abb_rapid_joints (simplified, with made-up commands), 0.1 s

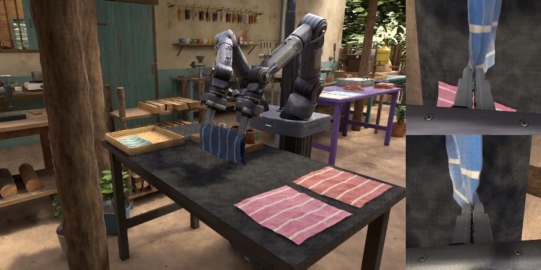R joints -30 58 5 72 -44 49 -33, 593 70 181, 38 0 -92, 92 0 38, 2. L joints 6 35 0 90 -31 33 -77, 593 276 181, 38 0 -92, -92 0 -38, 2. Torso joints 539. Base. Camera 1370 1035 480, -59 -76 -27, -79 62 -1
T_ROB_R: MoveAbsJ [-29.5,57.9,4.8,71.8,-44.4,49.3,-33.0], v10, fine, tool0;
T_ROB_R: g_MoveTo 2.0;
T_ROB_L: MoveAbsJ [5.6,34.6,0.3,90.5,-30.8,33.5,-76.6], v10, fine, tool0;
T_ROB_L: g_MoveTo 2.0;
Set_torso [539.1];
Set_base [0.0,0.0,0.0];

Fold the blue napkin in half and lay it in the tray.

T_ROB_R: MoveAbsJ [-25.4,55.6,4.0,74.2,-46.5,45.5,-35.1], v300, fine, tool0;
T_ROB_R: g_MoveTo 0.0;
T_ROB_L: MoveAbsJ [-0.5,38.0,-1.8,88.3,-33.0,31.9,-70.1], v300, fine, tool0;
T_ROB_L: g_MoveTo 0.0;
Set_base [0.0,0.2,0.0];
